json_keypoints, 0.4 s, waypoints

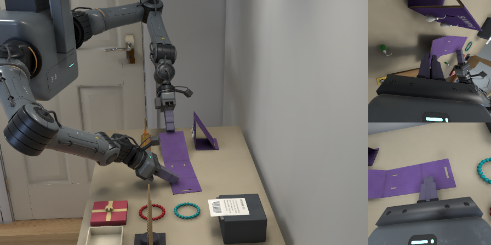R 496 -150 20, 74 31 -60, 38 -93 0, 0. L 425 109 68, 23 -58 -78, 30 -72 62, 8. Base. Camera 794 -1386 798, -19 89 -42, 98 20 -1
{"right": {"points": [407.2, -186.8, 92.1, 492.0, -140.8, 20.1, 499.6, -159.3, 20.0]}, "left": {"points": [397.6, 178.4, 161.7, 429.5, 98.9, 76.4, 421.0, 119.1, 59.1]}, "base": [0.0, 0.0, 0.000]}

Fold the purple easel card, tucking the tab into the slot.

{"right": {"points": [406.1, -186.8, 88.3, 490.2, -141.2, 15.2, 497.8, -159.7, 15.2]}, "left": {"points": [401.3, 169.3, 185.3, 424.9, 110.3, 82.5, 414.8, 134.6, 70.4]}, "base": [-0.1, 0.1, 0.000]}
